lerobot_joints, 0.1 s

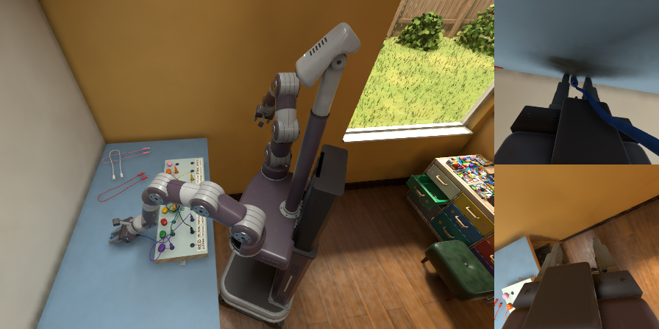R joints 62 -12 30 122 1 7 13, 234 -517 259, 26 -48 -84, -95 -28 -13, 60. L joints 3 62 20 79 32 -39 168, 643 295 18, 73 38 -57, -46 89 0, 28. Torso joints 670. Base. Camera -55 606 1043, 22 -68 -70, -94 -35 5
{"right_j1.pos": 62.2, "right_j2.pos": -12.3, "right_j3.pos": 29.5, "right_j4.pos": 122.2, "right_j5.pos": 1.4, "right_j6.pos": 7.3, "right_j7.pos": 12.5, "right_grip.pos": 64, "left_j1.pos": 3.1, "left_j2.pos": 62.5, "left_j3.pos": 20.1, "left_j4.pos": 79.0, "left_j5.pos": 32.4, "left_j6.pos": -38.7, "left_j7.pos": 168.1, "left_grip.pos": 30, "t1.pos": 669.6, "forward.pos": 0.0, "left.pos": 0.0, "turn_left.pos": 0.0}

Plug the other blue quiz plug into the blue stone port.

{"right_j1.pos": 62.2, "right_j2.pos": -12.4, "right_j3.pos": 29.5, "right_j4.pos": 122.2, "right_j5.pos": 1.4, "right_j6.pos": 7.4, "right_j7.pos": 12.5, "right_grip.pos": 64, "left_j1.pos": 3.6, "left_j2.pos": 61.5, "left_j3.pos": 18.3, "left_j4.pos": 79.6, "left_j5.pos": 35.5, "left_j6.pos": -32.4, "left_j7.pos": 164.5, "left_grip.pos": 30, "t1.pos": 669.3, "forward.pos": 0.1, "left.pos": 0.0, "turn_left.pos": 0.0}
